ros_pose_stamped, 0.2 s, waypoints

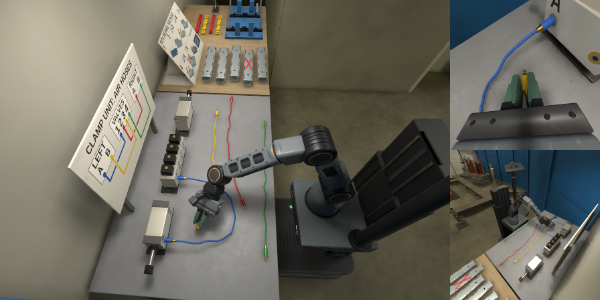R 584 163 56, 37 70 -61, 88 -47 0, 13. Base. Camera 467 439 924, 4 -57 -82, -100 -4 -2
pose: {position: {x: 0.5844, y: 0.1627, z: 0.0561}, orientation: {x: -0.768, y: -0.462, z: -0.380, w: 0.227}}
gripper: {position: 0.0128}
base: {forward: 0.0000, left: 0.0000, turn_left: 0.000}

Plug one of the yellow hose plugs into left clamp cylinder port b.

pose: {position: {x: 0.5874, y: 0.1612, z: 0.0652}, orientation: {x: -0.809, y: -0.399, z: -0.392, w: 0.183}}
gripper: {position: 0.0002}
